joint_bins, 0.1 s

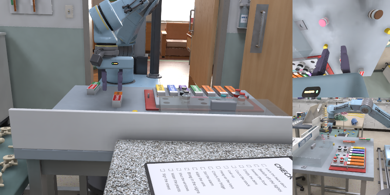R joints -26 53 -50 69 -114 -83 -3, 700 26 971, 8 1 -100, 8 -100 0, 32. Torso joints 488. Base. Camera 1495 142 1189, -95 0 -30, -1 100 3

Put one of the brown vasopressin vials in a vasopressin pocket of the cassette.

140 133 131 116 130 122 127 114 128 128 128 128
